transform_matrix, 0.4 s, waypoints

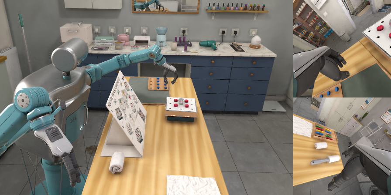R 465 -553 1073, 0 0 -100, 87 -50 0, 96, tips 15 -12 123, 21 106 124, 4 106 125. L 587 477 949, -1 0 -100, -93 -38 0, 23, tips 15 -28 124, 24 -66 126, 6 -66 125. Base. Camera 836 -1047 1588, -23 87 -44, 97 26 1
right matrix: 0.501 0.866 0.000 0.465 0.866 -0.501 0.000 -0.553 0.000 0.000 -1.000 1.073; gripper: 0.096; thumb: 0.015 -0.012 0.123; index: 0.021 0.106 0.124; middle: 0.004 0.106 0.125
left matrix: 0.378 -0.926 -0.005 0.587 -0.926 -0.378 0.000 0.477 -0.002 0.005 -1.000 0.949; gripper: 0.023; thumb: 0.015 -0.028 0.124; index: 0.024 -0.066 0.126; middle: 0.006 -0.066 0.125
base: 0.000 0.000 0.000

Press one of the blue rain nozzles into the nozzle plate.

right matrix: 0.501 0.865 0.000 0.465 0.865 -0.501 -0.001 -0.553 -0.001 0.000 -1.000 1.072
left matrix: 0.426 -0.905 -0.004 0.543 -0.905 -0.426 -0.003 0.587 0.001 0.005 -1.000 0.907; index: 0.023 -0.067 0.126
